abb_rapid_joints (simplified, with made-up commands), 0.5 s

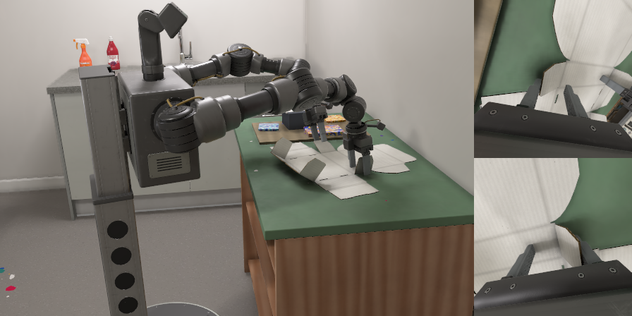R joints 101 -7 -130 40 -65 31 -40, 701 -104 17, 13 -3 -99, 4 -100 4, 74. L joints 101 19 -119 59 -48 40 -33, 683 151 40, 2 -47 -88, 4 -88 47, 45. Torso joints 645. Base. Camera -154 -1461 652, 28 89 -35, 95 -31 -4
T_ROB_R: MoveAbsJ [100.7,-7.0,-130.3,40.3,-65.3,31.3,-39.7], v10, fine, tool0;
T_ROB_R: g_MoveTo 74.3;
T_ROB_L: MoveAbsJ [101.3,18.5,-119.0,58.7,-48.4,40.4,-33.2], v10, fine, tool0;
T_ROB_L: g_MoveTo 45.4;
Set_torso [645.4];
Set_base [0.0,0.0,0.0];

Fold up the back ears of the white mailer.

T_ROB_R: MoveAbsJ [99.9,-7.9,-131.5,39.1,-65.3,31.8,-40.0], v10, fine, tool0;
T_ROB_R: g_MoveTo 74.8;
T_ROB_L: MoveAbsJ [104.7,13.7,-120.1,56.4,-51.8,42.3,-31.4], v80, fine, tool0;
T_ROB_L: g_MoveTo 37.3;
